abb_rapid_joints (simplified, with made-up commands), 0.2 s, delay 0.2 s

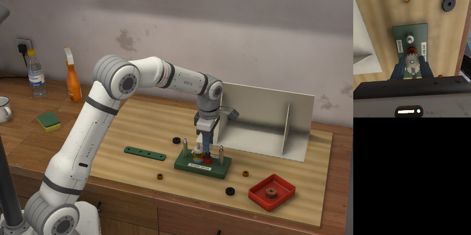R joints -31 32 90 0 58 -118, 558 295 110, 0 0 -100, -53 -85 0, 31. Torso joints 517. Base. Camera 230 -961 1077, 15 82 -55, 98 -19 -2
MoveAbsJ [-30.6,32.2,89.6,0.2,58.3,-117.7], v10, fine, tool0;
g_MoveTo 31.2;
Set_torso [517.5];
Set_base [0.0,0.0,0.0];

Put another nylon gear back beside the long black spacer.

MoveAbsJ [-30.6,32.7,90.2,0.2,57.1,-117.7], v30, fine, tool0;
g_MoveTo 26.3;
